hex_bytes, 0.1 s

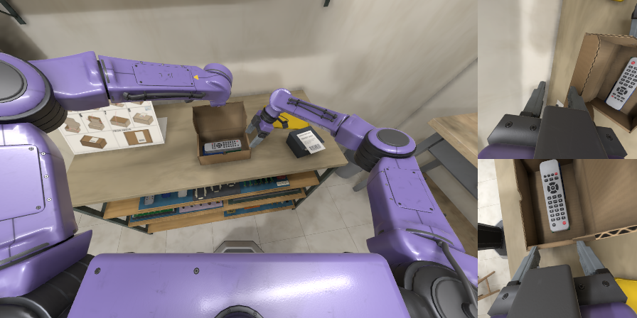R 55 565 478, -46 88 -8, -17 0 99, 74. L -85 384 537, -13 67 73, 11 74 -66, 46. Base. Head 0 57. Camera 1496, 0 84 54, 100 0 0

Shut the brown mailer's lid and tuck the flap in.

8008008008008008003287FE88081174E7FF8007D6800800800800800
